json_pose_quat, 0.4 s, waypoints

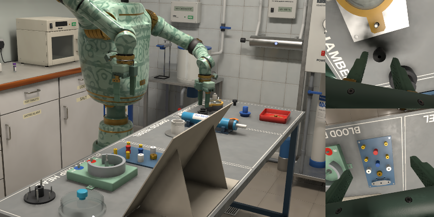R 308 -479 225, 0 0 -100, 0 100 0, 110. L 409 174 56, 0 0 -100, 83 -56 0, 44. Base. Camera 1057 -1883 601, -38 89 -26, 92 40 3
{"right": {"position": [0.308, -0.479, 0.225], "rotation": [0.000, -0.001, -1.000, 0.000], "gripper": 0.110}, "left": {"position": [0.409, 0.174, 0.056], "rotation": [0.001, 0.883, 0.469, 0.000], "gripper": 0.044}, "base": [0.000, 0.000, 0.000]}

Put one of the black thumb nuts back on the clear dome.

{"left": {"position": [0.409, 0.173, 0.033]}, "base": [0.000, 0.000, 0.001]}
